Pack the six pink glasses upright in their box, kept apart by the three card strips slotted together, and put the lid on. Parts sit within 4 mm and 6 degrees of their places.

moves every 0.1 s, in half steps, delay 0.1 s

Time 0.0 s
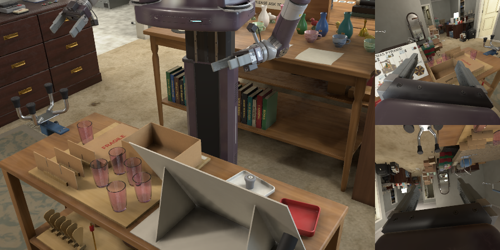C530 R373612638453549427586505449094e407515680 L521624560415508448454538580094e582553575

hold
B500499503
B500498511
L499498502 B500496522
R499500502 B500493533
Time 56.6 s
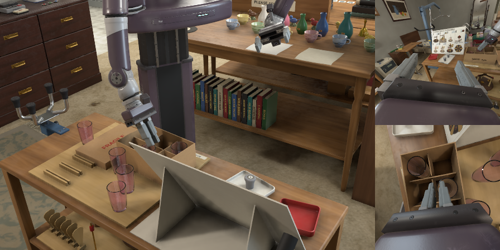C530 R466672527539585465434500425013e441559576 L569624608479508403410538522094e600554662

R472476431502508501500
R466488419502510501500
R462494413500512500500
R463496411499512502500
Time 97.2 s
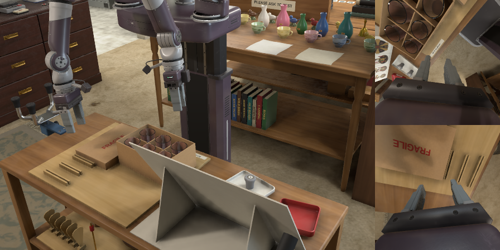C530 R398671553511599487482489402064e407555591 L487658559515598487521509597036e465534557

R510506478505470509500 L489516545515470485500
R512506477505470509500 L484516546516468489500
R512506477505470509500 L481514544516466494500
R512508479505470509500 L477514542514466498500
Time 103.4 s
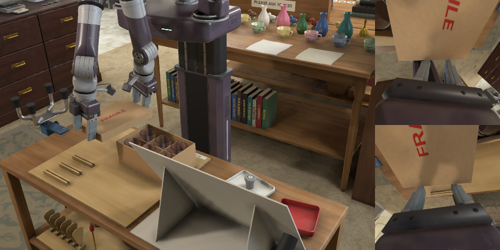C530 R409665536481598505568516429064e427560582 L452667583483594530433466566037e461543563

R512500516503522499500 L522494460496524505500
R512500516503522497500 L522496460497526503500
R514500517503524497500 L520498459497526503500
R515502515503524497500 L519498458497526503500
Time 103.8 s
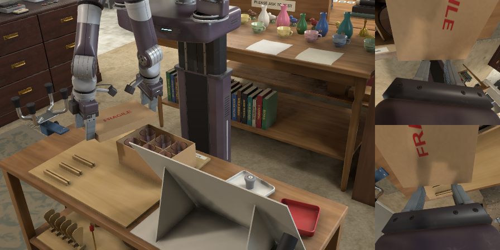C530 R410665537483598508555516418064e427561582 L460666576488594533445466576037e465542555

R516504514503522497500 L517498457497526503500
R518504514503522497500 L517500457496526505500
R521502518503524499500 L518500455496526505500
R521500516503524499500 L515498456497526503500
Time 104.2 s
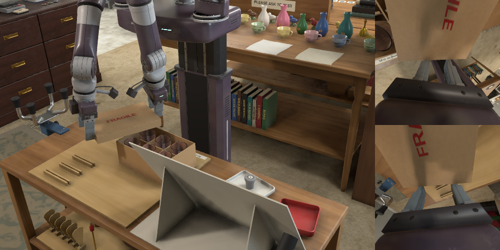C530 R411666538484598511541517410064e428562582 L466667569493594535459466585037e469543547

R523500517502524496500 L513498455497526503500
R524502515502524496500 L513498455496526505500
R526502516502524496500 L511498455496526505500
R528502517502524496500 L511498455497526503500
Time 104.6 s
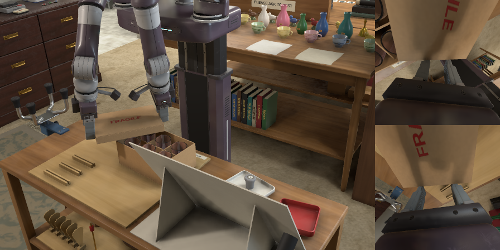C530 R413666540486598513525517405064e428561582 L472667561499593536474465590037e473543540

R528500515502524496500 L509498456497528503500
R530500516502524496500 L506498457496528505500
R533500515502524496500 L507498455496528505500
R533500515500526496500 L507498455497528503500
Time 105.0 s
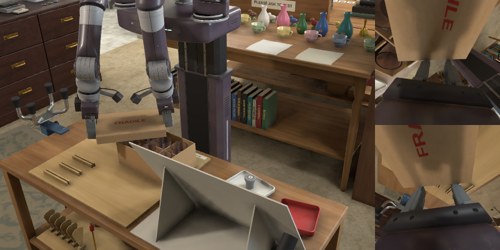C530 R416666542488598516508517402064e429561582 L478667553505593536490465593037e477544536

R534500513500526496500 L504500456497528503500
R535498511500524496500 L503500458496526505500
R537498510501524494500 L503498460496526505500
R539500511501524494500 L503498460497528503500
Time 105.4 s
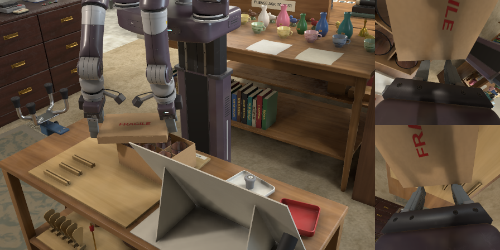C530 R420667544491598517491516402064e430560582 L482668544511593534506465593037e480545534

R540498509500524496500 L500498461497528503500
R539498506500522496500 L499498462498528505500
R540496504500522496500 L496498463498526505500
R542496503500522496500 L496498463498526505500
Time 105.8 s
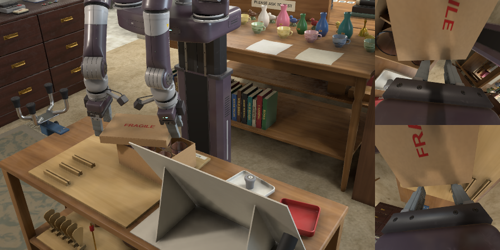C530 R424668547495598519473517405064e432559582 L485668536517593532523465591037e482546532

R543496501498522495500 L497498466498528504500
R543496501498522495500 L497500468498526504500
R544496500497520497500 L494500469498526504500
R544496500497520497500 L495498472498526504500
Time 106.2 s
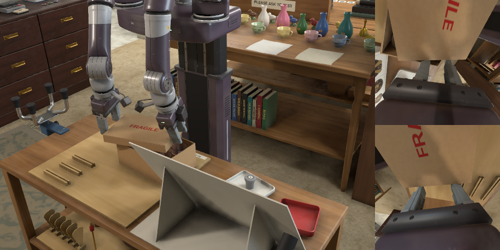C530 R430668549498598520457517411064e434558582 L488668527522593529538465586037e483548531

R541494496498518495500 L493498477498522504500
R537494495496514494500 L492500483498520504500
R532494492495510496500 L490500487499516506500
R528494491497508497500 L490498493500512504500
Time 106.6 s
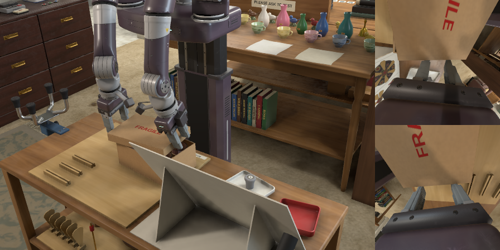C530 R436668551501598520444517419064e436558583 L489668521526593525550465579037e484549530

hold
R516492488496498494500 L488500508500504504500
hold
hold
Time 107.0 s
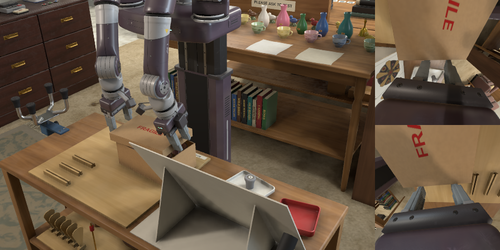C530 R437669551502598520441517421064e437557583 L489668519527593524553465577037e484550530

R509494489496498494500 L489496504501504503500
R506494492497500492500 L491496496502506501500
R505496493500502491500 L489496495503508499500
R505498493501504492500 L489496495503508497500
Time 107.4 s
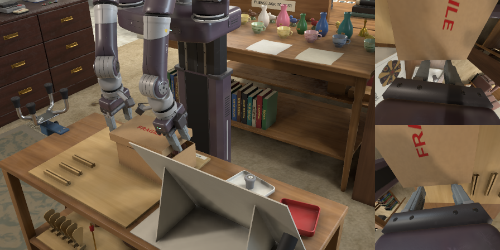C530 R437668551505598520440519422064e435558583 L489668517528593524555464576036e483550530

R507498494501504494500 L487494494503508497500
R507498494499504493500 L486494496503508497500
R508496492499502493500 L488496497503508497500
R506496492499502493500 L489496500502506496500
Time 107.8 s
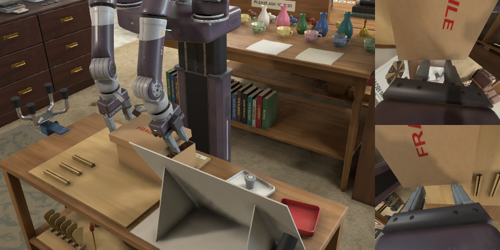C530 R437669551510597521437523425064e434560582 L488667515532591524557461572036e481552530

L490498502
hold
hold
L494498508501502503500
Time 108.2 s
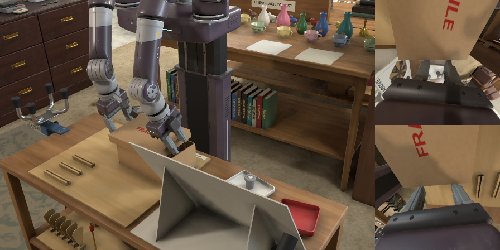C530 R437669551512597522437524427064e433560582 L487667514534591524557460571036e480553531

hold
R505496493 L495500507
R509502495 L499506506
R512510499496498498500 L504510506500502500500
R513510499 L508510506
R516506498496500498500 L511506505
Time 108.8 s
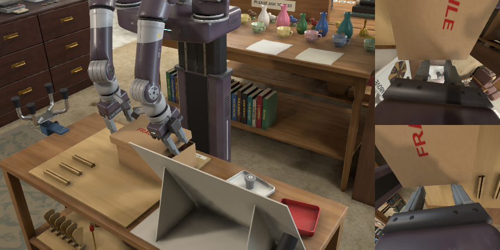C530 R439671551512597522437524427064e434562582 L488669514535591523558460571036e481554530

R519500497 L513502506
R518498499 L515502506
R514500498497498501500 L508506506499502502500
R508504497497498503500 L504508506498502504500
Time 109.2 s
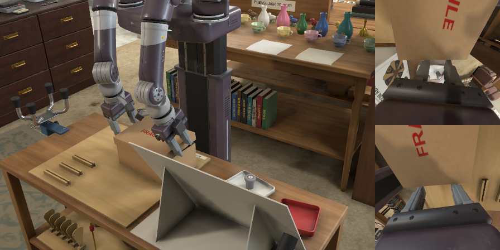C530 R442672551512597521436524427064e436562582 L491670514534591523558460571036e483555529

R503506497497498503500 L500512504499502506500
R503506497497498503500 L498514504499502506500
R503506497496498505500 L498514504499500506500
R503508499495498507500 L499516506499500508500
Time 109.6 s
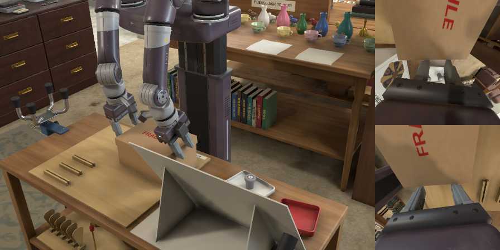C530 R442674551509598520436521426064e438563582 L492673514531592522560463571036e484556529

R503508499497498507500 L499518506499502508500
R503506499497498507500 L498518505497502507500
R503506499 L498514504
R501506498 L498510505
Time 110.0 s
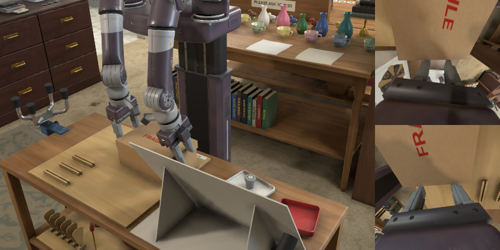C530 R442676551504598518435516426064e439564582 L492677514527594520561467572036e486559528

R501504498
hold
hold
R499500502 L502500501
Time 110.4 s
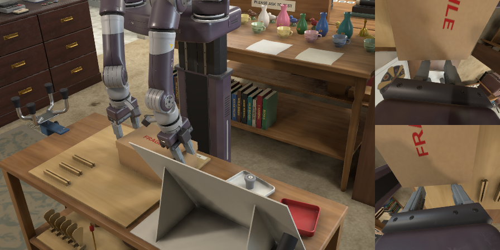C530 R442677551504598518435516426064e439565582 L492678514526594520562468572036e486559528

R495496507 L508498497
R493480506 L506480496
R498460505500500500530 L504460502500500500540
R504442517 L510442511500500500540
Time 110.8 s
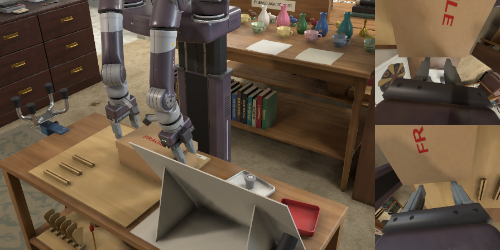C530 R441673552504598517435516425066e439560583 L493674513526594520562467572045e487555528

R509430528 L520430520500500500540
R512432532 L525432522500500500519
R514442532 L525442522
R510460526 L519458517
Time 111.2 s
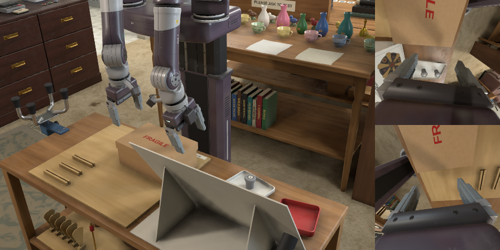C530 R444659558504598517435515425094e440545587 L498661517526595520562468572094e490541530

R505474518 L510474511
R500486509 L504488506
L501494503
hold
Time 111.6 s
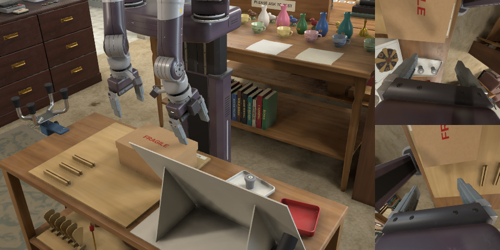C530 R444656560504598518435516426094e441542588 L499657518526594520562468571094e491538531

hold
hold
hold
L498498504
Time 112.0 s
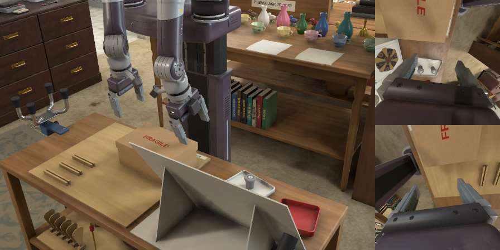C530 R445656560504598518435516426094e441542588 L499657518526594521562467571094e492538531

hold
hold
hold
hold
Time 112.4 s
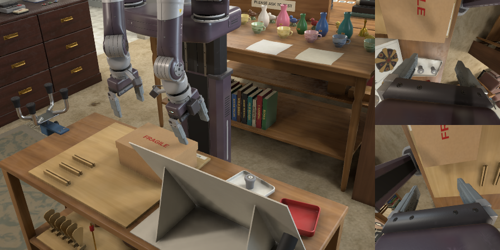C530 R444656560504598518435516426094e441542588 L499657518526594521562467571094e491538531

done
